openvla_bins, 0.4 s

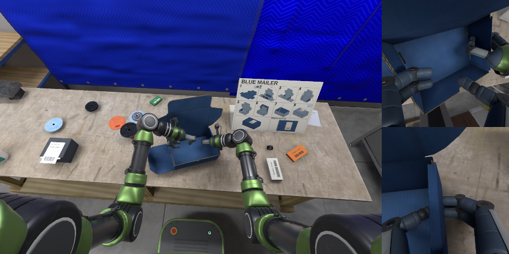R 112 69 985, -21 0 98, 96 -18 20, 4, tips 0 -18 128, 12 2 129, -12 2 129. L -30 86 858, 34 48 81, 94 -13 -32, 41, tips 0 29 129, 12 -28 131, -12 -29 131. Base. Head 3 57. Camera 1792, 0 -54 -84

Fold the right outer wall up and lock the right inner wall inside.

148 144 118 128 147 155 0 128 128 128 128 128 128 128 128 128 123 124 131 128 129 129 82 128 128 128 128 128 128 128 128 128 128 128 128 128 128
